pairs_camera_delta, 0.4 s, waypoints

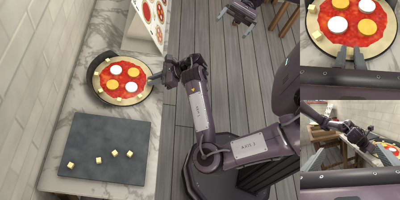R 318 -286 1029, -58 70 -42, -80 -58 15, 110. L 3 -78 1086, -80 25 54, 9 -84 53, 15. Base. Camera 905, 9 -52 -85

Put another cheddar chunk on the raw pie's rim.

R: position x=+0 y=+0 z=+0 rotation rx=-0.1 ry=+0.0 rz=+0.0 | L: position x=+1 y=+0 z=+0 rotation rx=+0.0 ry=+0.3 rz=+0.1 grip=+10 | base forward=+0 left=+0 turn_left=+0.0
